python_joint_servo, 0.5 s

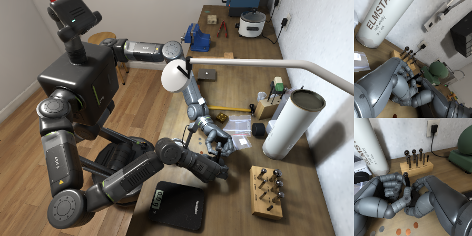R joints 76 54 -65 103 -137 59 -80, 638 -220 30, 35 54 -77, 84 -55 0, 49, tips 16 13 125, 24 76 125, 6 77 125, -10 43 56, -22 42 51. L joints 102 1 -118 66 127 20 67, 638 -225 87, -2 -99 -10, -100 2 0, 0, tips 17 -36 106, 19 -55 108, 6 -45 62, -10 -43 56, -22 -42 51. Torso joints 189. Camera 588 -556 658, -17 64 -75, 98 21 -5
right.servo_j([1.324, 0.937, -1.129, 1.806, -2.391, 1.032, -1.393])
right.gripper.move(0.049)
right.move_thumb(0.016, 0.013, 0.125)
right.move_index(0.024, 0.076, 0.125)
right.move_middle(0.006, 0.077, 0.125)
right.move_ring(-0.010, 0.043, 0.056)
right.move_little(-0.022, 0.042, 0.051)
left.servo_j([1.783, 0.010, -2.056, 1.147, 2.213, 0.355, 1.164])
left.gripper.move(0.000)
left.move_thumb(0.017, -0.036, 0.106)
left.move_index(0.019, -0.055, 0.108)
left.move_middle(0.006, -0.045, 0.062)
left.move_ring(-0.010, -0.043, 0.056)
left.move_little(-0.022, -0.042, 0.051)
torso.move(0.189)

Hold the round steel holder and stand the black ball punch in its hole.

right.servo_j([1.325, 0.939, -1.127, 1.808, -2.388, 1.033, -1.394])
right.gripper.move(0.034)
right.move_thumb(0.020, 0.044, 0.118)
right.move_index(0.022, 0.061, 0.122)
right.move_middle(0.006, 0.061, 0.121)
left.servo_j([1.775, 0.002, -2.074, 1.139, 2.222, 0.351, 1.141])
left.move_thumb(0.018, -0.050, 0.098)
left.move_index(0.023, -0.039, 0.095)
left.move_middle(0.006, -0.045, 0.063)
left.move_ring(-0.011, -0.043, 0.055)
left.move_little(-0.021, -0.041, 0.051)
